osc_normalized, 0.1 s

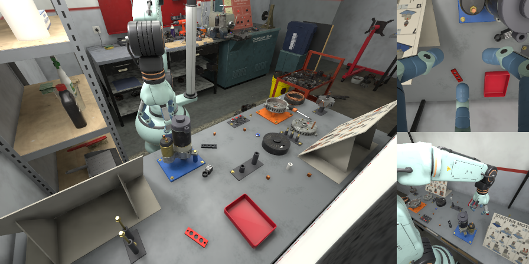R 352 -151 307, 0 0 -100, 54 84 0, 52, tips 0 -34 146, 29 17 147, -30 17 146. Base. Camera 803 -302 658, -64 41 -65, 55 84 -1

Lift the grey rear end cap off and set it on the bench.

[-0.063, 0.099, 0.010, 0.000, 0.000, 0.000, 0.26, 0.000, 0.000, 0.000, 0.000, 0.000, 0.000, 0.000, 0.000, 0.000, 0.000, 0.000, 0.000]
